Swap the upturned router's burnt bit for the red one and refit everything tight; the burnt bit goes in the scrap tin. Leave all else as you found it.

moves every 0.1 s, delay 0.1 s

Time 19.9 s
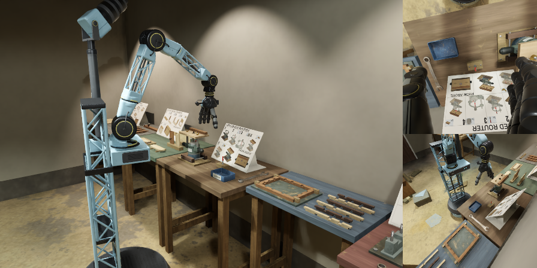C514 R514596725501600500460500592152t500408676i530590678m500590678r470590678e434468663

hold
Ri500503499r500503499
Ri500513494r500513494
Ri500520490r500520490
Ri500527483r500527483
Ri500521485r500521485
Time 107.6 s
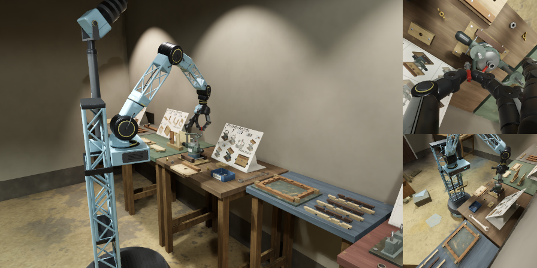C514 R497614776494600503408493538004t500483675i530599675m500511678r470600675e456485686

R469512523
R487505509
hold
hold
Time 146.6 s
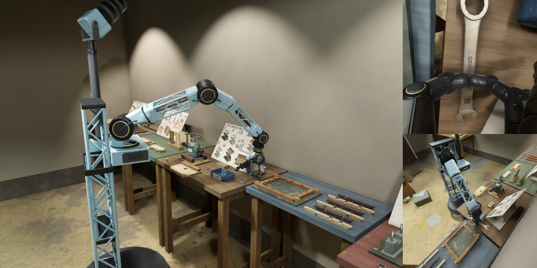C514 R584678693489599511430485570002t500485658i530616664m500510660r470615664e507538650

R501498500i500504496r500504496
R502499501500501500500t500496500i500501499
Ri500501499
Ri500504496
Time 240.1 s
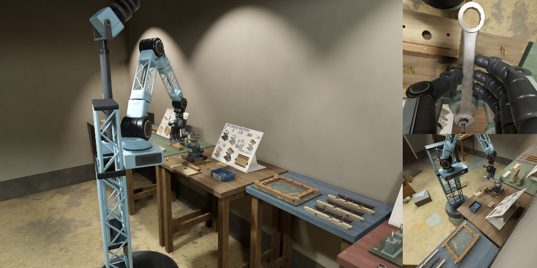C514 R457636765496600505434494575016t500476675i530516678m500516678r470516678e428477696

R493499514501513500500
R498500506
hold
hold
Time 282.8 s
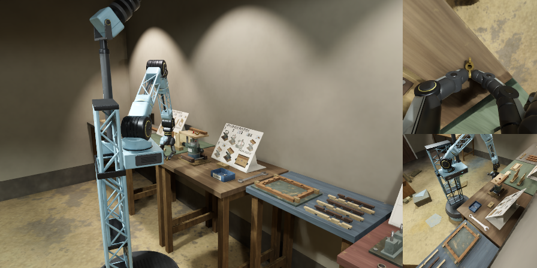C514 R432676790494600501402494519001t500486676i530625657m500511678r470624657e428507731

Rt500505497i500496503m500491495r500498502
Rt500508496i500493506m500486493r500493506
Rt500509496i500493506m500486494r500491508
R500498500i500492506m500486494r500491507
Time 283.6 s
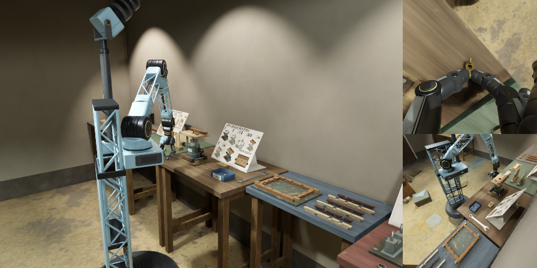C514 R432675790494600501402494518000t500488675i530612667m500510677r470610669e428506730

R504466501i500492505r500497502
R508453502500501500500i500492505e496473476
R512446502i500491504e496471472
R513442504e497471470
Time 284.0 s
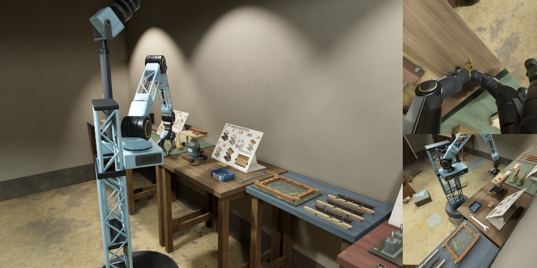C514 R433662790494600502402494519000t500488675i530602673m500510677r470607671e428498723

R515440504499502500500i500495502e499473469
R515439504e499475470
R515440504e498478471
R519443506500502500500e500482475
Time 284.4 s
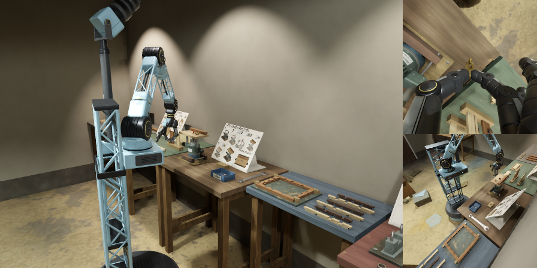C514 R438641791494600502402494521000t500488675i530595676m500510677r470606671e427487711

R527449507500503500500e504487481
R539459510499504500500e510495490
R550473512499505500500e517504501
R557484515499505500500e521510509
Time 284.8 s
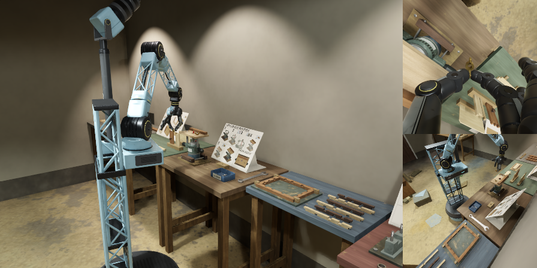C514 R449617794495600502403494524000t500488675i530594676m500510677r470606671e428481702

R560488515500505500500e523512512
R547491512500505500500e518511510
R525495505e510506505
Re502502502
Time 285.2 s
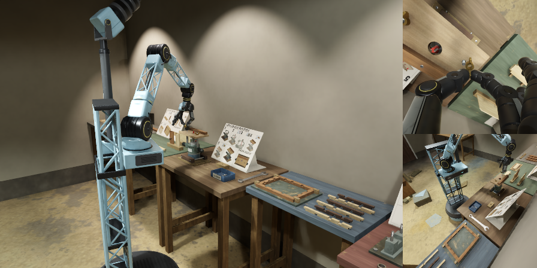C514 R471612800494600502405494531000t500488675i530594676m500509677r470606671e437485706

hold
R500500500
hold
hold
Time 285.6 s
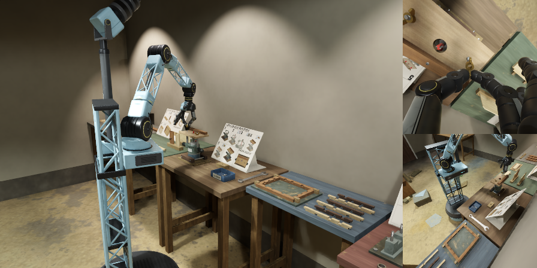C514 R473611800494600502405494532000t500488675i530594676m500509677r470606671e437486706

R499507500
R499514500
R500515500
R501510501
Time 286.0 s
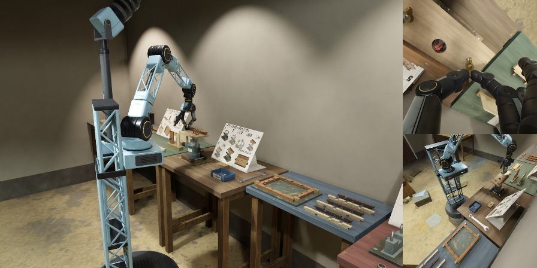C514 R472614801495600502405494532000t500488675i530594676m500509677r470606671e437487707

R500506500
R500506500
R500507500
R500507499
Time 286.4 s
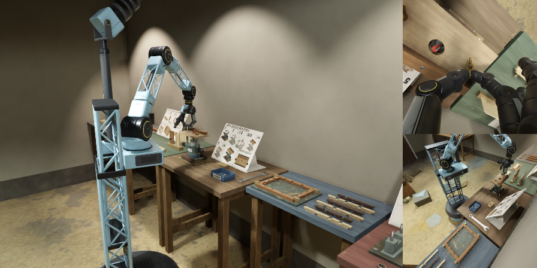C514 R473618801495600502405494532000t500488675i530594676m500509677r470606671e438488709

hold
hold
R500500500
hold
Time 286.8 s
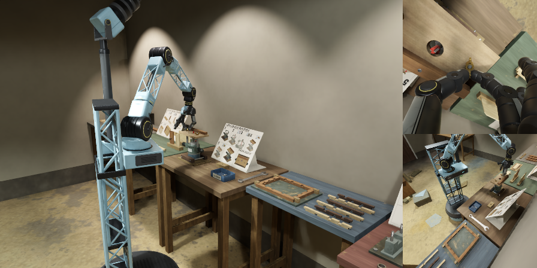C514 R473620801495600502405494532000t500488676i530594676m500509677r470606671e439488709

hold
Rt500496499m500503500
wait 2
Rt500496499m500503500
Rt500495500
Rt500494501m500503500
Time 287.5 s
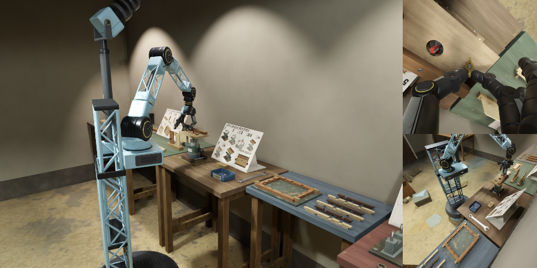C514 R473620801495600502405494532005t500484675i530594676m500512677r470606671e439488709

Rt500493501m500503499
Rt500493501
Rt500493501m500503500
Rm500505501
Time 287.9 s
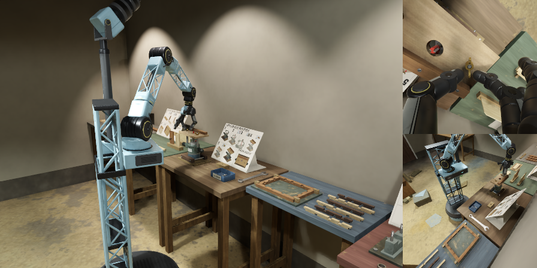C514 R473620801495600502405494532016t500476675i530594676m500516677r470606671e439488709

hold
Rt500498500m500505501
Rm500504500
R498499496500500499500i500525486m500506501r500519485
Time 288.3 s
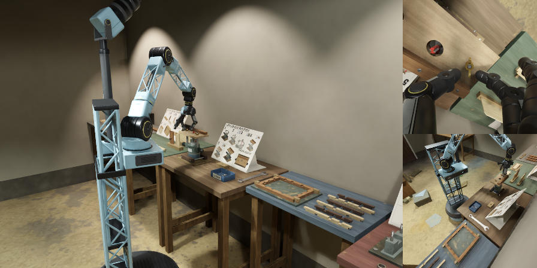C514 R473620801495600502405494532025t500472676i530594676m500520678r470606671e439488709

R495498490498500496500i500530481m500505500
R489497483498500494500i500520487
R482497480i500510491
R480499483
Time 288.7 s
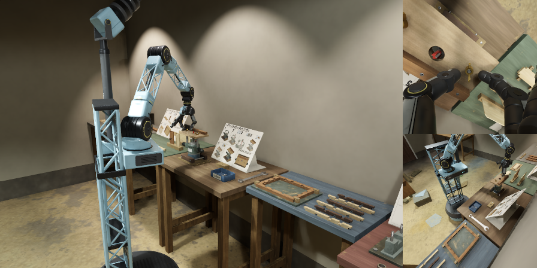C514 R471619797499600500405499532031t500471676i530620661m500526678r470623658e435486708

R482499491
R483500500
R482500507e490501504
R484500513
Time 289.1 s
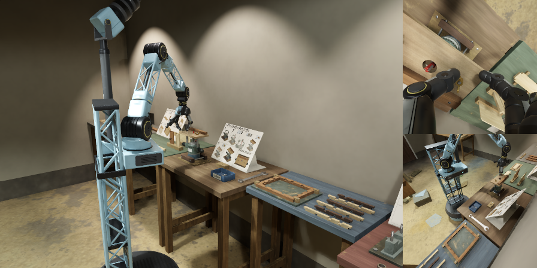C514 R464619793500600500405500532033t500470676i530624657m500527678r470625657e431483704

R487500521t500503499
R497500525
R506501524
R515500519
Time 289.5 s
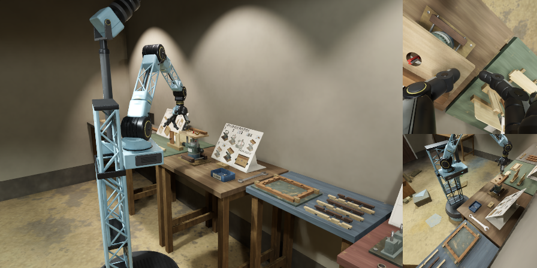C514 R459619800500600500405500532033t500470676i530624657m500527678r470625657e429486708

R522500511t500501500
R525500501
R525501491t500498501
R518501482
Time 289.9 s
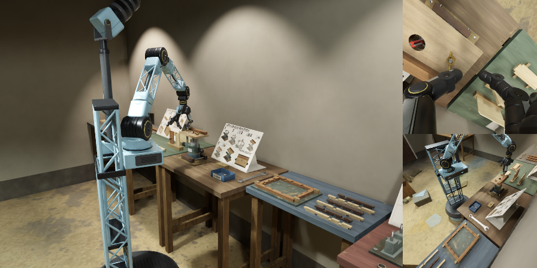C514 R466619805500600500405500532028t500475675i530624657m500527678r470625657e433489712

R510501475t500496501
R499500474t500496501e495488486
R489499476t500496501
R479499485t500497501
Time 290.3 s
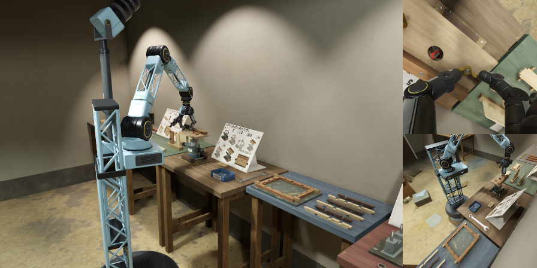C514 R471619797500600500405500532031t500472675i530624657m500527678r470625657e434486707

R475500494
R475500505
R479500515t500502500
R487500522t500503499
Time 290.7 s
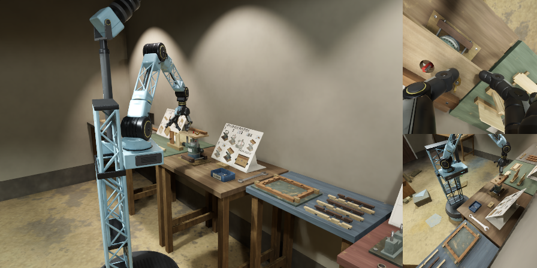C514 R462619794500600500405500532036t500467677i530624657m500527678r470625657e430483705

R497500525t500504499
R507500524t500505499
R517500519t500504499
R523501510
